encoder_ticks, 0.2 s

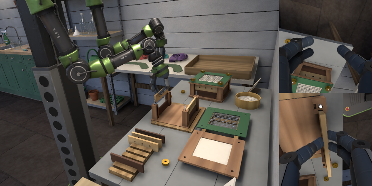R joints -35 7 99 -24 -83 -134, 473 11 139, -12 3 -99, -96 24 13, 1, tips 0 -9 144, 12 9 146, -12 9 146. L joints 19 -4 121 -37 -97 -125, 404 399 203, 0 0 -100, 8 100 0, 41, tips 0 30 145, 12 -29 146, -12 -29 146. Torso joints 788. Base. Camera 715 -913 565, -32 86 -40, 95 31 -10
1655,2130,3171,1775,1102,529,1,0,-9,144,12,9,146,-12,9,146,2260,2006,3426,1633,939,631,41,0,30,145,12,-29,146,-12,-29,146,788,0,0,2048

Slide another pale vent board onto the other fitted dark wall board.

1663,2131,3163,1788,1108,526,0,0,18,127,12,-15,134,-12,-16,133,2260,2006,3426,1633,939,631,41,0,30,145,12,-29,146,-12,-29,146,788,0,0,2048
